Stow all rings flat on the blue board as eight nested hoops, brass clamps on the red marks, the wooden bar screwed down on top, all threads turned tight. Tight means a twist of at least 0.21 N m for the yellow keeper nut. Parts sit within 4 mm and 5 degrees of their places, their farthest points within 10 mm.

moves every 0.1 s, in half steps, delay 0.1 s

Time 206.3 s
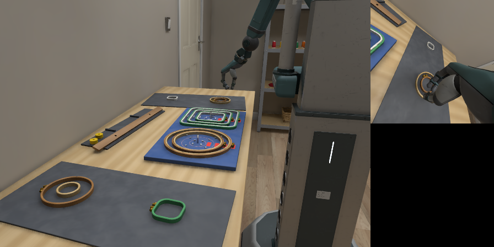C520 R554575597511599500421509560013t515533625i521561625m504561625e606444554

R513502510499514509500
R506500504
hold
hold
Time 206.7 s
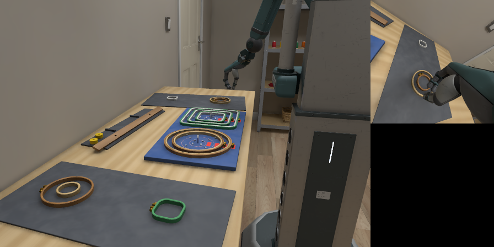C520 R557576599502600497429504570013t515533625i521561625m504561625e607444555

R501500502500500500500
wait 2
R498512501
R496528501501500502500
R493548505503498501500
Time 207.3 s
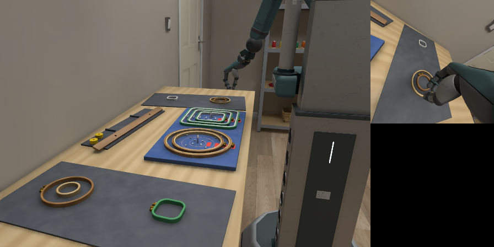C520 R557577600502600497429504570013t515533625i521561625m504561625e607444555

R490562506503498501500
R491562504503500503500
R496552501503500503500
R503536497
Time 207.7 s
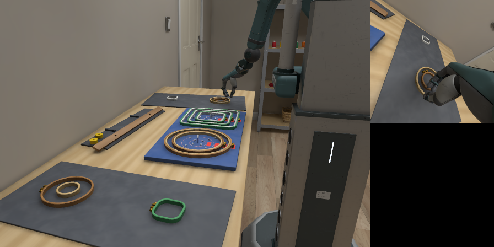C520 R555588601501600499429502570013t515533625i521561625m504561625e599452563

R506524493501500502500
R508516493
R508510493
R506508493500500500500
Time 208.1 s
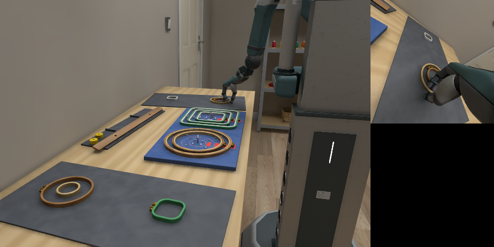C520 R555594600500600500429500570013t515533625i521561625m504560625e595457566

hold
Rm500501501
Rt500505500i500495500m500497501
Rm500497501
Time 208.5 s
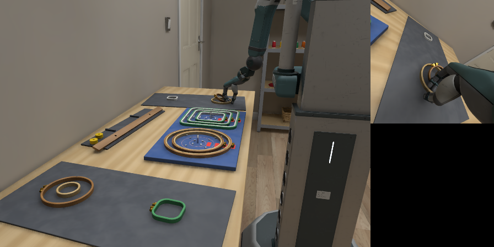C520 R556595599499600501429499570012t515533625i521561625m504559625e595457566

Rt500506500i500495500m500496500
Rt500507500i500495500m500495500
Rt500507499i500495500m500495500
Rt501505498i500498499m500500499
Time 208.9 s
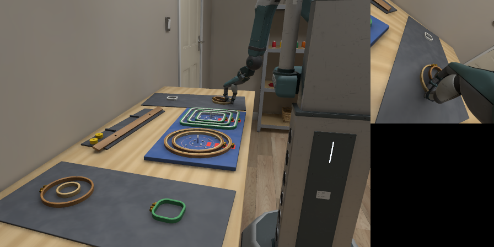C520 R556594599500600500429500570004t514536625i521555626m504555625e595457566

R499506503t502511496i500495498m500499499
Rt502517494i499492496m500498498
Rt503519493i499492496m500496498
Ri499492497m500495498
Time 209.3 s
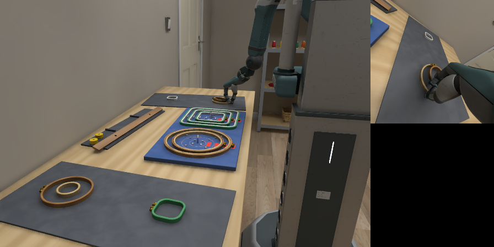C520 R556595599500600500429500570001t515537625i521553625m504553625e595457566

R497498503t502518494
R495486504
R497470503i499491496
R499452503
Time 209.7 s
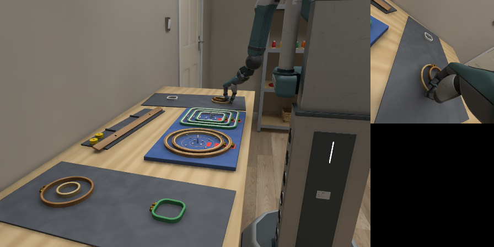C520 R556594599500600500429500570000t515539624i521554625m504554625e596456566

R499436503
R497422503
R499424503
R498444501t502515494i500490496m501494496
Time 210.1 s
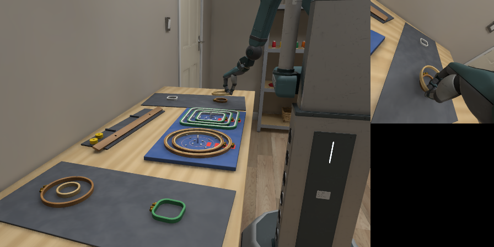C520 R555581600500600500429500570000t514539624i520554625m504554625e604447558

R498470501
hold
hold
hold
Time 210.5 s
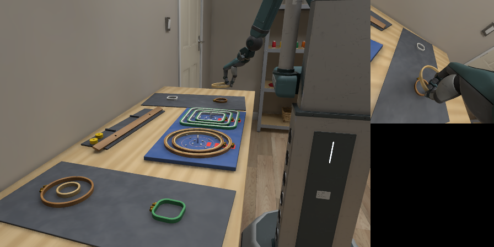C520 R555573600500600500429500570000t515539624i521554625m505554625e609443553

hold
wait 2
R493500488500496500500
R485500472500492500500
R473500448500486500500
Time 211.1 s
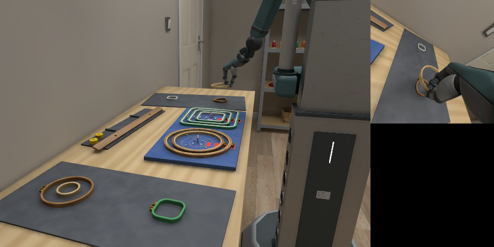C520 R555573599500600500428500569000t515539624i521554625m505554624e608443553

R463500426500480500500
R460502408500474500500
R461502399500472500500
R466502395498474501500
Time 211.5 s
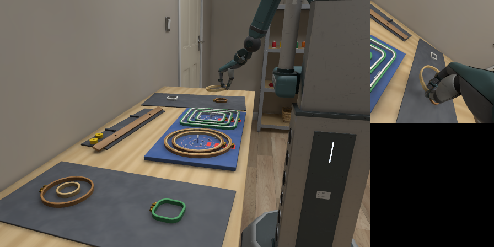C520 R547573583500600501417500556000t515539624i521554625m505554624e606442548

R469502392498472501500
R474502390498472501500
R481500389498472501500
R489502395498474501500
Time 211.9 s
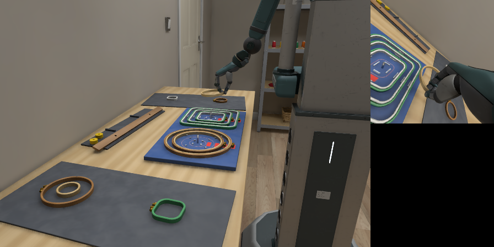C520 R542573561500600500408500538000t515539624i521554625m505554624e604441540

R493502404498476501500
R496500429498482501500
R497500454500488500500
R499500475
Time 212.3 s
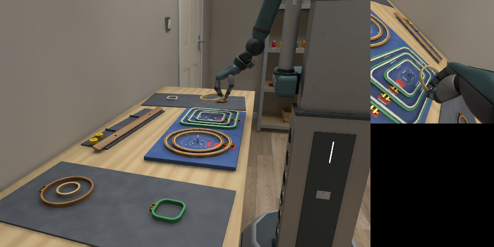C520 R541574545500600500403500524000t515539624i521554625m505554624e603440533

R499500487498498501500t501515495m500493497
R500500496
hold
hold
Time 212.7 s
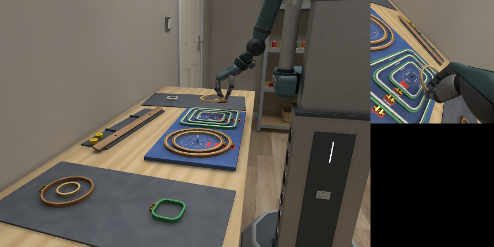C520 R541574542500600500402500522000t514539624i521554625m504554625e603440532

B494500500
B484500500
B473500499
B462500497
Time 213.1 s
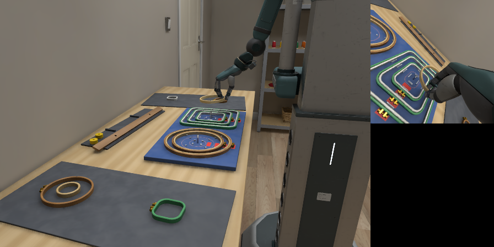C520 R540574538500600500402500522000t514539624i521554625m504554625e602440529

B453500496
B445500496
B439500496
B435501495
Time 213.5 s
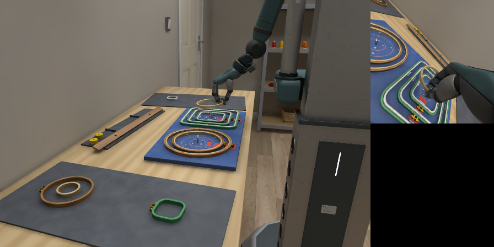C520 R536574521500600500403500522000t514539624i521554625m504554625e598440511

B433501495
B433500497
R501500502500500500500 B434500498
B439500497
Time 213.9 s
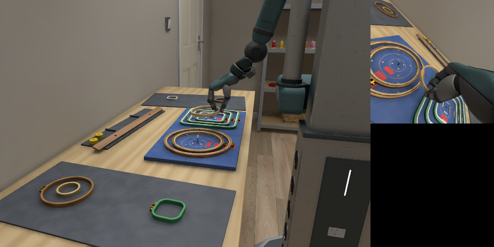C520 R528574491500600500403500524000t514539624i521554625m504554625e591440483

B444500497
B453500497
B461500497
B472500498
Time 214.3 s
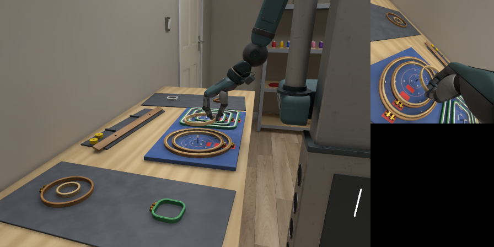C520 R523574470500600500403500525000t514539624i521554625m504554625e585440460

B482500499
hold
hold
R501500502 B500500500
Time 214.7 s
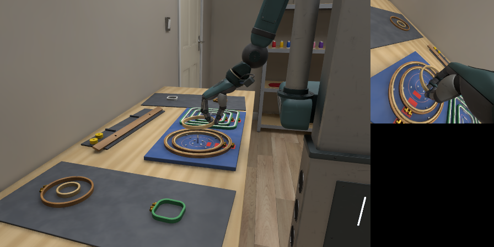C520 R521574464500600500403500525000t514539624i521554625m504554625e583440452

hold
hold
hold
hold
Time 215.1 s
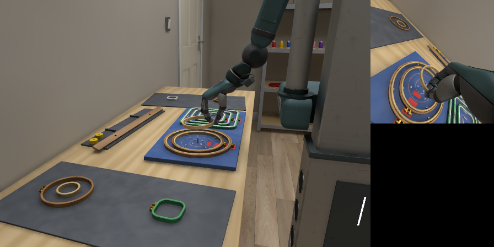C520 R521574464500600500403500525000t514539624i521554625m504554625e583440452

hold
R499514498
R499530498
R496550500
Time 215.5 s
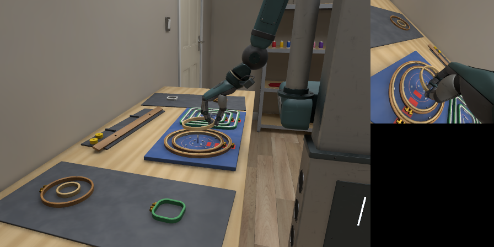C520 R522576464500600500403500525000t514539624i521554625m504554625e582441452

R495560498t501514495m500492496
R497558497
R499546498
R504532499501500502500
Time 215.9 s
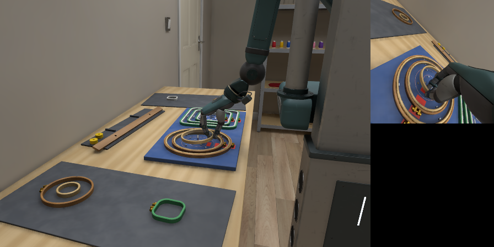C520 R521588464500600500403500525000t514538624i521554625m504553625e570448455

R504522499501500504500t500511496i500493497m501495497
R502512499t500504499i500498499m500498499
Rt500499500i500501500m500501500
Rt500497500i500504500m500503500
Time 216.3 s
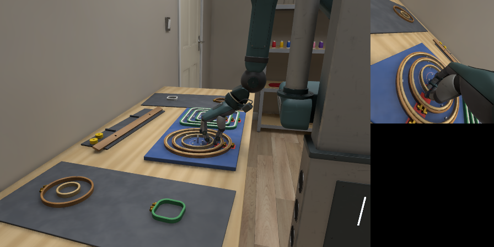C520 R521592463498600500403498525001t514537625i521554625m504553625e564453456

Rt500496500i500505500m500505500
Rt501496499i500506500m500507500
Rt501496500m500505501
Rt501498500
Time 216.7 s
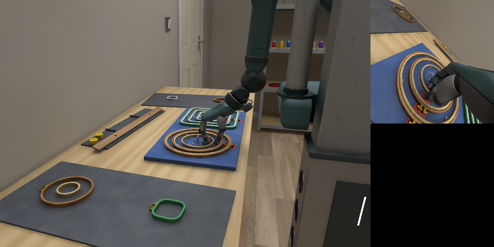C520 R521592464498600500403498525011t515533624i521560625m504560625e564453457

R502498499
R500486500t500501500
R500470500
R500450500
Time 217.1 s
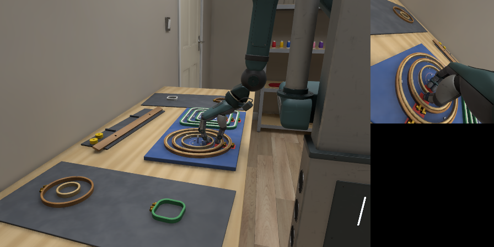C520 R521590464498600500403498525014t515532624i521561625m504561626e565452456

R502438499
R500444500
R500460500
R500480500
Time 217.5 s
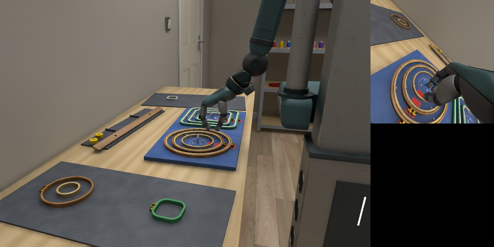C520 R521578464498600500403498525013t515533624i521561625m504561626e577443453

hold
hold
R500500500
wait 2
R489500500
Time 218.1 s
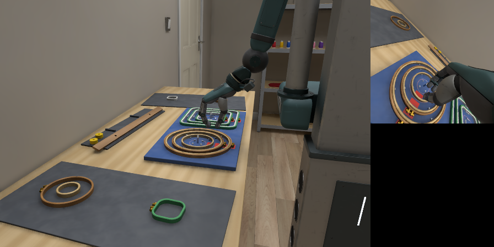C520 R521577464498600500403498525013t515533624i521561625m504561626e580442453

R474498499500498500500
R450498498499496498500
R430500497499496498500
R412500495497496499500
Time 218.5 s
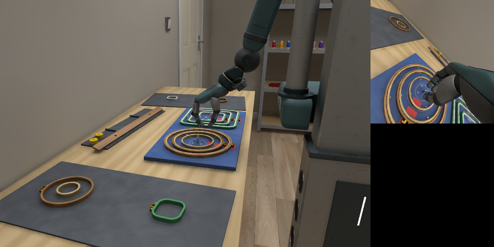C520 R513577463499600500403499523013t515533624i521561625m504561626e578443453

R405498492497496499500
R401496489497494499500
R402498486
R402498486498494501500
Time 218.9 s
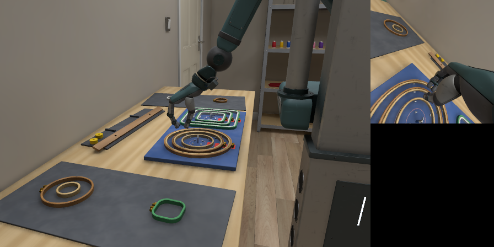C520 R493576461501600498402501520013t515533624i521561625m504561626e569448452

R404498484500494500500
R403498482499494498500
R403498477497496499500
R411498476498496501500
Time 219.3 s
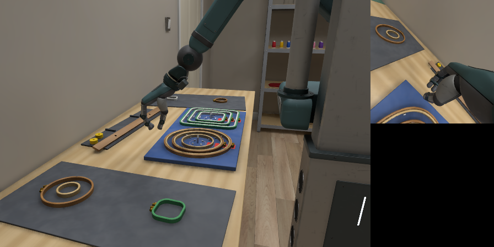C520 R472576458503600497401503516013t515533624i521561625m504561626e560456451

R423498478498496501500
R444498483
R464498490
R485498495
